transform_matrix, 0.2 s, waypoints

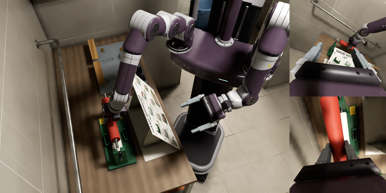R 508 -323 222, 4 -33 -94, -67 69 -27, 43. L 447 16 391, 63 -71 -32, -63 -70 34, 94. Base. Camera 942 119 1170, -52 -31 -80, -47 88 -3
right matrix: -0.739 -0.673 0.042 0.508 -0.646 0.690 -0.327 -0.323 0.191 -0.268 -0.944 0.222; gripper: 0.043
left matrix: 0.467 -0.625 0.625 0.447 0.009 -0.704 -0.710 0.016 0.884 0.338 -0.323 0.391; gripper: 0.094
base: 0.000 0.000 0.000

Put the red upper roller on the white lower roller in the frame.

right matrix: -0.738 -0.673 0.045 0.509 -0.648 0.688 -0.327 -0.318 0.189 -0.270 -0.944 0.195; gripper: 0.031
left matrix: 0.466 -0.626 0.625 0.447 0.010 -0.703 -0.711 0.016 0.885 0.338 -0.321 0.391
